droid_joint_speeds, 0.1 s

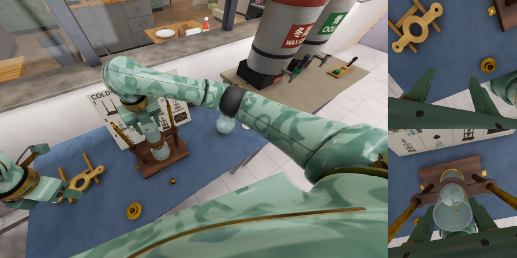R joints 74 1 -68 88 116 -139 117, 447 43 248, 2 0 -100, 22 -97 1, 56. L joints 98 79 -109 137 103 -93 60, 318 321 204, 0 1 -100, -46 -89 -1, 60. Torso joints 332. Base. Camera 136 -23 636, 53 -18 -83, -33 -95 0

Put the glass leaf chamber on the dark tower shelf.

[-0.09, 0.00, 0.01, -0.02, -0.13, 0.04, -0.09, 0.58, 0.00, 0.00, 0.00, 0.00, 0.00, 0.00, 0.00, 0.46, 0.000, 0.000, 0.000, 0.00]
